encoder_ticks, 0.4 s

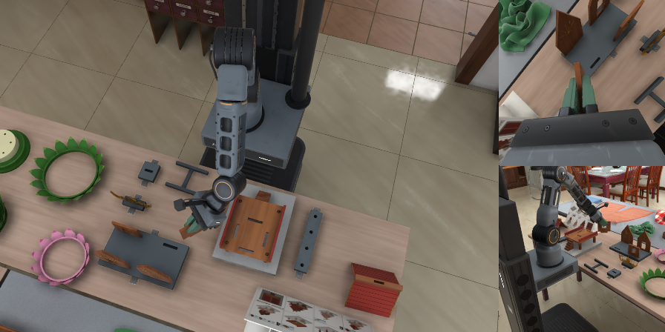R joints -15 16 124 110 -36 113, 508 10 905, 50 -44 -75, -66 -75 0, 7. Torso joints 421. Base. Camera 824 280 2065, -42 -14 -90, -31 95 0
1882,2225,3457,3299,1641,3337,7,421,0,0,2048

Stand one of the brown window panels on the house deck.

1847,2150,3535,3214,1742,3290,0,421,0,0,2048
